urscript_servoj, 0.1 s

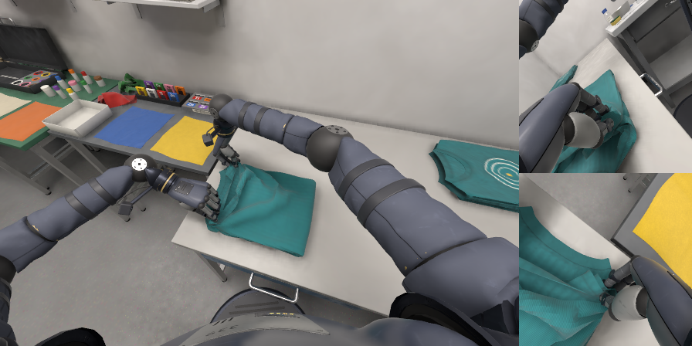R joints 77 -5 -84 46 77 -83 -16, 574 40 862, -22 -52 -83, 32 77 -56, 0, tips 15 51 120, 22 59 127, 3 57 126, -13 49 122, -27 51 109. L joints 42 51 -57 105 118 -71 -79, 379 114 871, -14 -35 -93, 36 86 -38, 0, tips 19 -50 120, 21 -63 127, 3 -52 123, -12 -51 122, -27 -52 109. Torso joints 679. Base. Head -5 52. Camera 125 -6 1384, 61 -5 -79, -9 -100 0
servoj([1.3429, -0.0924, -1.4657, 0.8076, 1.3353, -1.4554, -0.2825]) # right
rq_move(255) # right
set_thumb([0.015, 0.051, 0.120]) # right
set_index([0.022, 0.059, 0.127]) # right
set_middle([0.003, 0.057, 0.126]) # right
set_ring([-0.013, 0.049, 0.122]) # right
set_little([-0.027, 0.051, 0.109]) # right
servoj([0.7338, 0.8948, -1.0021, 1.8248, 2.0661, -1.2315, -1.3704]) # left
rq_move(255) # left
set_thumb([0.019, -0.050, 0.120]) # left
set_index([0.021, -0.063, 0.127]) # left
set_middle([0.003, -0.052, 0.123]) # left
set_ring([-0.012, -0.051, 0.122]) # left
set_little([-0.027, -0.052, 0.109]) # left
set_torso([0.679])
set_base([0.000, 0.000, 0.0000])
set_head([-0.0875, 0.9069])

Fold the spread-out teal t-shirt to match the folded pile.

servoj([1.3496, -0.0884, -1.4591, 0.8171, 1.3381, -1.4619, -0.2787]) # right
set_thumb([0.019, 0.068, 0.109]) # right
set_index([0.019, 0.038, 0.117]) # right
set_middle([0.005, 0.047, 0.121]) # right
set_ring([-0.013, 0.052, 0.122]) # right
set_little([-0.028, 0.054, 0.109]) # right
servoj([0.7407, 0.8968, -1.0010, 1.8316, 2.0650, -1.2340, -1.3586]) # left
set_thumb([0.019, -0.068, 0.109]) # left
set_index([0.020, -0.039, 0.117]) # left
set_middle([0.004, -0.048, 0.121]) # left
set_ring([-0.012, -0.053, 0.122]) # left
set_little([-0.028, -0.055, 0.109]) # left
set_base([0.000, 0.000, 0.0002])
